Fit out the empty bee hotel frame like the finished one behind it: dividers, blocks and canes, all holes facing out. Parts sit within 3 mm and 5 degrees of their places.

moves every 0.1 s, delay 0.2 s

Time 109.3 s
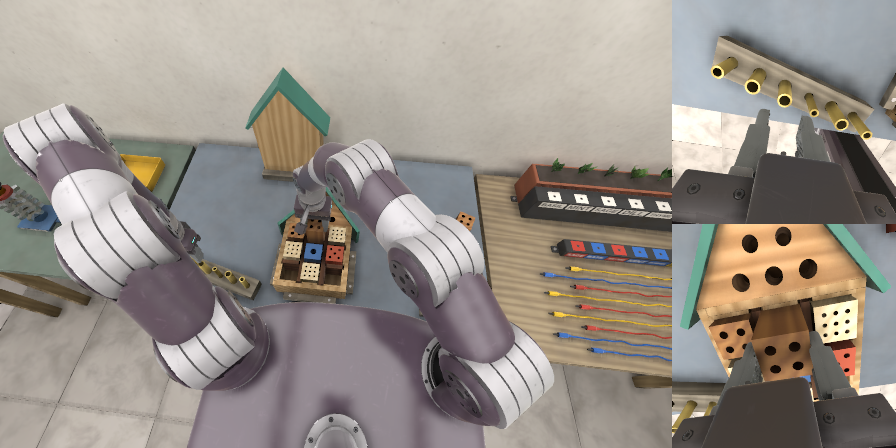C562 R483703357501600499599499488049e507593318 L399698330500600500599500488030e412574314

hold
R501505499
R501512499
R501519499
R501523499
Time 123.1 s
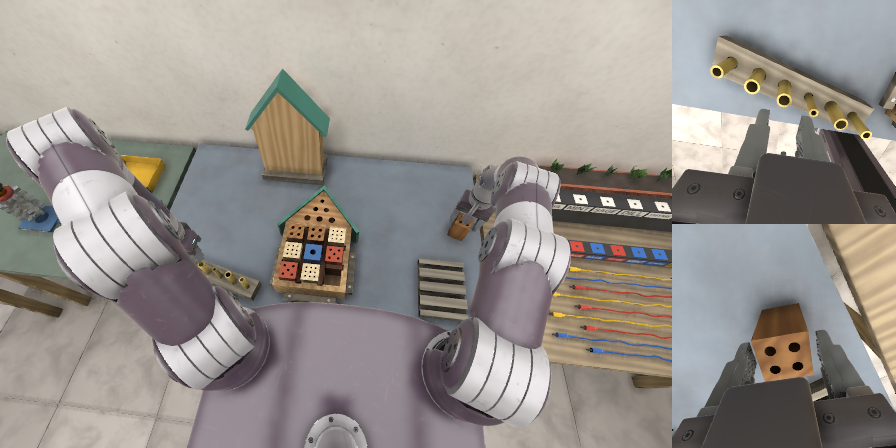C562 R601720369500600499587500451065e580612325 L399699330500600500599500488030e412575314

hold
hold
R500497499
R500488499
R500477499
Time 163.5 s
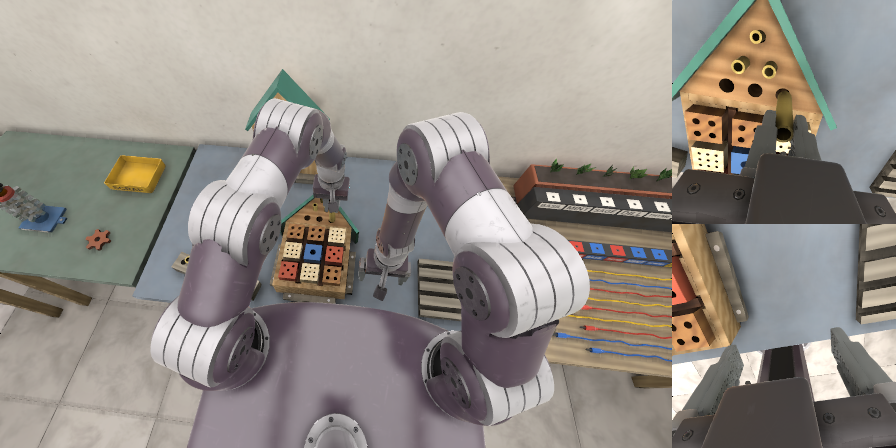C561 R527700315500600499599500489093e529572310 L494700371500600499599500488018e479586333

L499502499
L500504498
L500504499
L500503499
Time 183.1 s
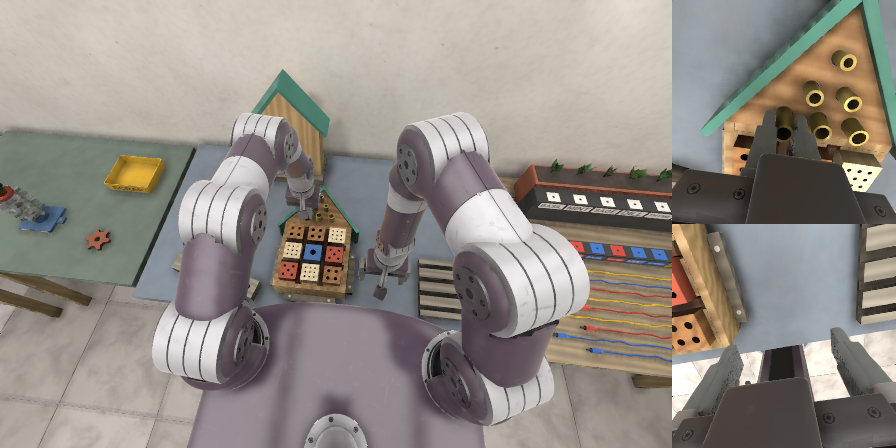C562 R527700315500600499599500489093e529572310 L473714373501600499599499489018e467596338

hold
hold
L501499500
L501498500
L500489499
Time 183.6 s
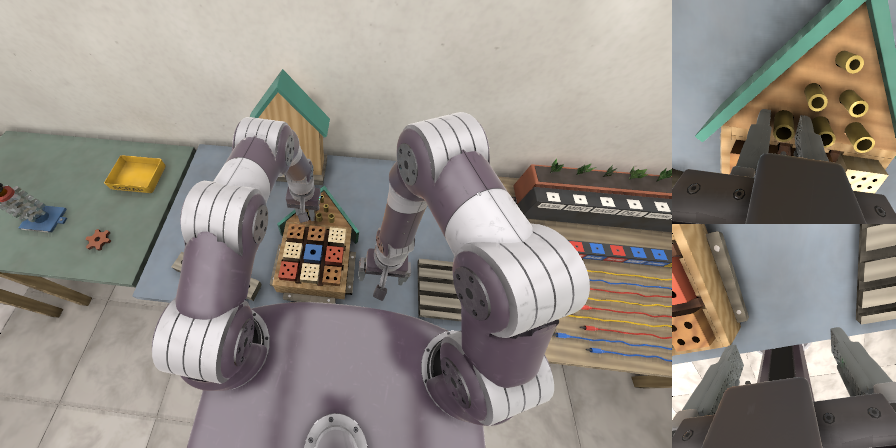C562 R527700315500600499599500489093e529572310 L473716373501600499599499489028e467598338

L499479498
L496468497
L491461496500500500540
L480462492500500501540
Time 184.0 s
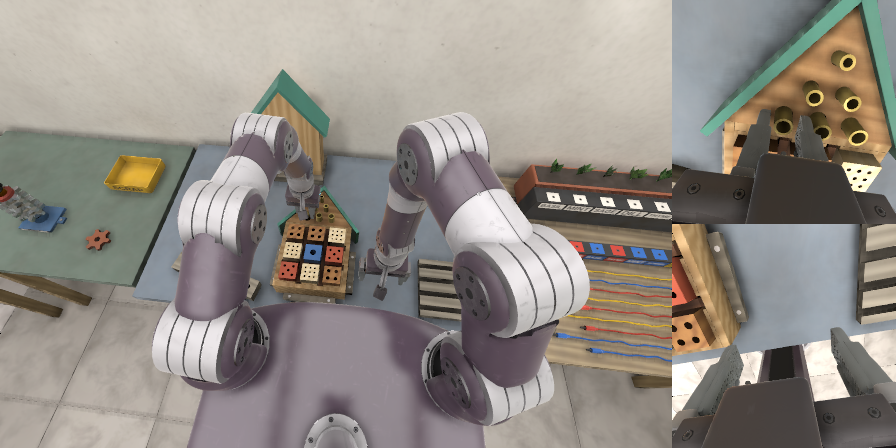C562 R527700315500600499599500489093e529572310 L473712373501600499599499489028e467594337

L468469487499500501540
L461477484499500500526
L457483484
L455487483
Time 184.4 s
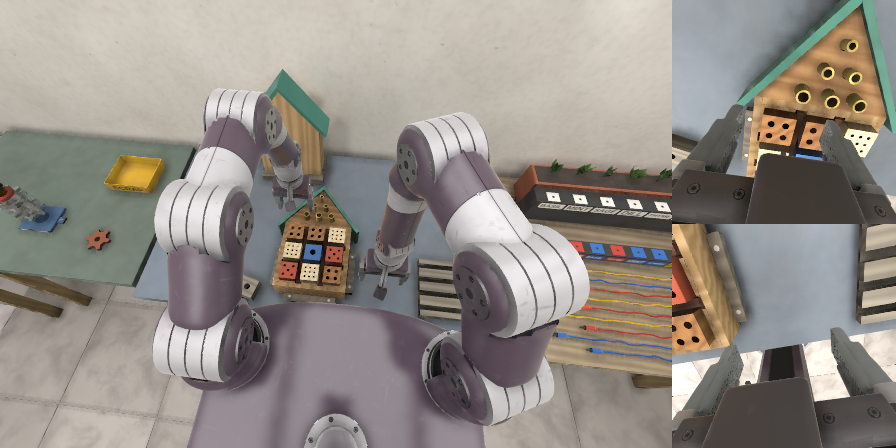C561 R527700315500600499599500489093e529572310 L465697370500600500599500489086e461580333

L455490483
L457493483
L460496484499500502500
L469498488
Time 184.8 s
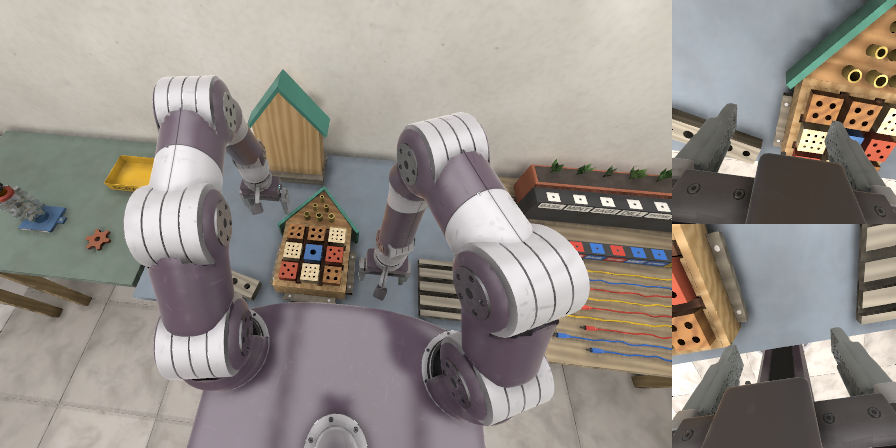C561 R528700315500600499599500489093e529572310 L447691364501600500599499489094e449572329

L480498492500500501500
L490499495
hold
hold
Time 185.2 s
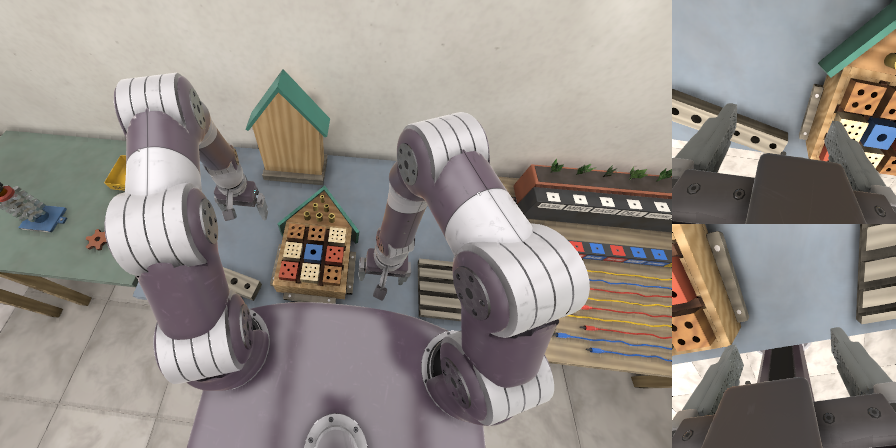C561 R528700315500600499599500489093e529572310 L433690359500600499599500489094e440571327

hold
hold
hold
L501499498
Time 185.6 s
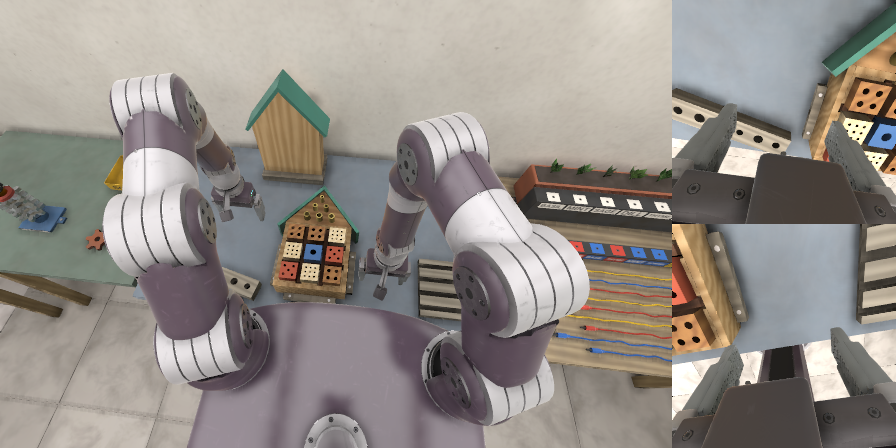C561 R528700315500600499599500489093e529572310 L432690359500600499599500489094e439571327

hold
hold
hold
L501499499
hold
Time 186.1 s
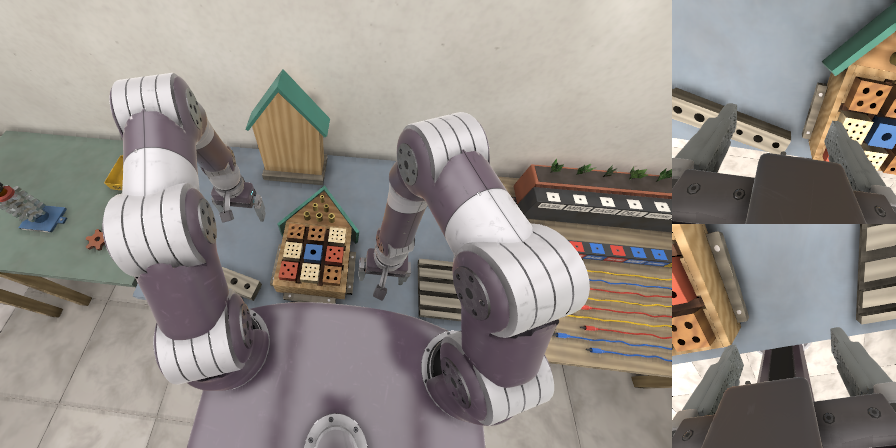C561 R528700315500600499599500489093e529572310 L432690358500600499599500489094e440571327

hold
hold
hold
hold
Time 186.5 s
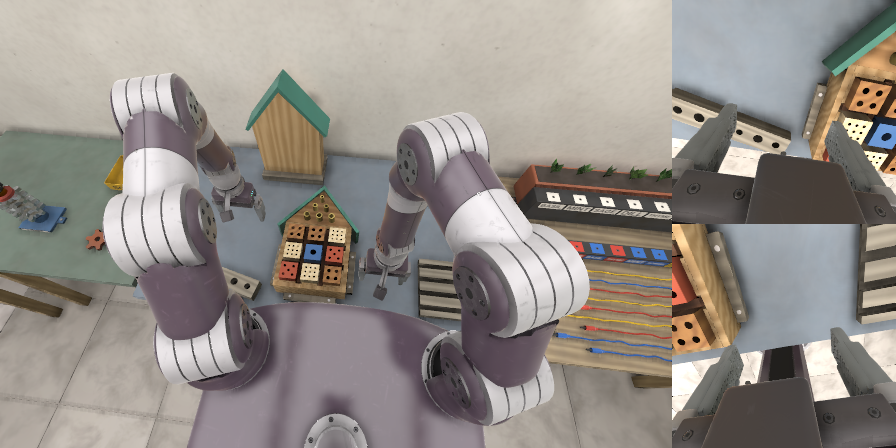C561 R528700315500600499599500489093e529572310 L432690358500600499599500489094e440571327

done
